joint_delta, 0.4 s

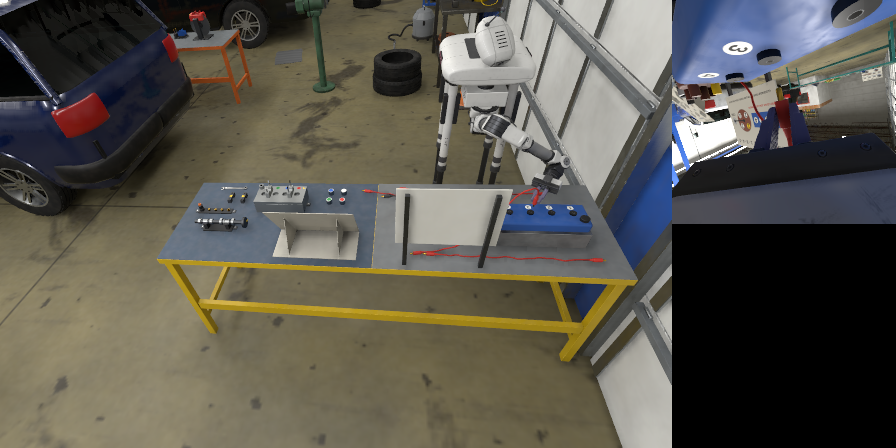R joints 7 120 -115 116 -118 108 -42, 731 188 220, 77 -52 -36, 56 83 0, 16. Torso joints 639. Base. Camera 2076 -403 1356, -70 -17 -69, -15 98 -10

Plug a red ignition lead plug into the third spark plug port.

R488475471504478505530484 B500500500
